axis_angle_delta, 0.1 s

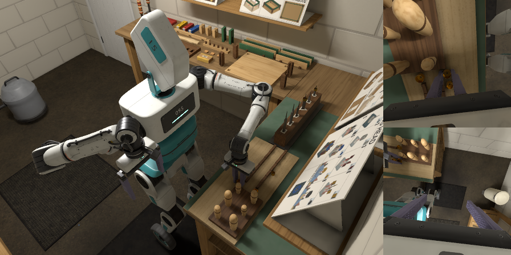R 290 -325 346, 0 0 -100, 1 -100 0, 128. L 422 49 22, 0 0 -100, -100 0 0, 25. Base. Camera 855 -605 1182, -52 48 -71, 75 65 -10

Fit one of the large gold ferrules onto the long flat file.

left position: -0.4 0.6 2.2; gripper: 0.0
base: 0.0 0.0 0.0
